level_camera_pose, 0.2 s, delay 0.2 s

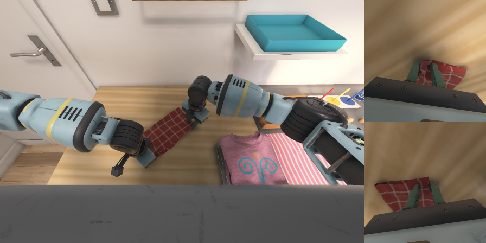R 47 512 348, -7 100 0, 71 5 -70, 29. L -140 512 178, 1 100 7, -72 -4 70, 28. Base. Head 0 55. Camera 533, 0 82 57, 100 0 0
R512628337493600500571505430029 L465628295501600507428496570028 B500500500 E500500

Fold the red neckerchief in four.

R515629334494600498571503429029 L469629290503600505428499570028
